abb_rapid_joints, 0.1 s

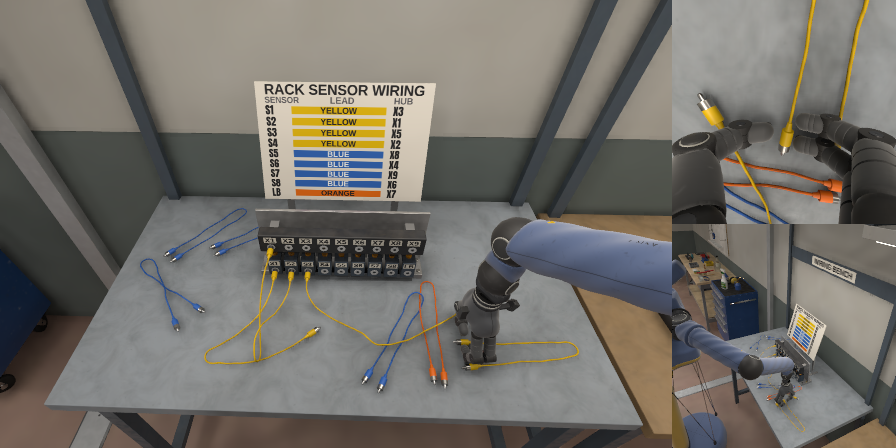R joints 92 71 -124 102 -59 -6 -66, 604 -593 2, 0 0 -100, -100 -9 0, 24, tips 0 -24 159, 15 23 160, -15 22 160. Torso joints 844. Base. Camera 157 -264 853, 72 -1 -70, -2 -100 0
MoveAbsJ [92.2,71.3,-123.6,102.0,-59.1,-5.9,-66.4], vmax, fine, tool0;
g_MoveTo 24.0;
Set_thumb [0.0,-23.9,158.6];
Set_index [15.2,22.8,160.3];
Set_middle [-15.2,22.4,160.1];
Set_torso [844.4];
Set_base [0.0,0.0,0.0];

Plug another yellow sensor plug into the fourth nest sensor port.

MoveAbsJ [91.9,71.1,-123.7,101.8,-58.8,-6.0,-66.3], vmax, fine, tool0;
g_MoveTo 11.0;
Set_thumb [0.0,-15.7,158.4];
Set_index [15.2,17.9,160.0];
Set_middle [-15.2,17.1,160.0];
